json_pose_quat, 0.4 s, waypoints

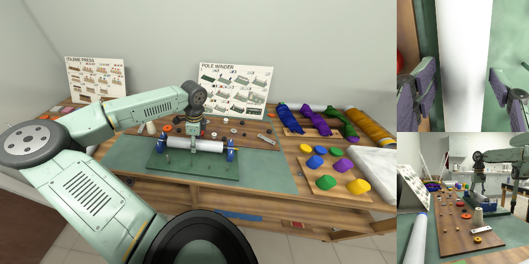R 624 30 72, 0 0 -100, -99 11 0, 63. Base. Head 2 45. Camera 237 3 531, 71 2 -71, 3 -100 0
{"arm": {"position": [0.624, 0.030, 0.072], "rotation": [0.001, 0.666, -0.746, 0.000], "gripper": 0.063}, "base": [0.000, 0.000, 0.000], "head": [0.032, 0.785]}

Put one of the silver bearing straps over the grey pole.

{"arm": {"position": [0.625, 0.032, 0.139], "rotation": [0.002, 0.666, -0.746, 0.001]}}
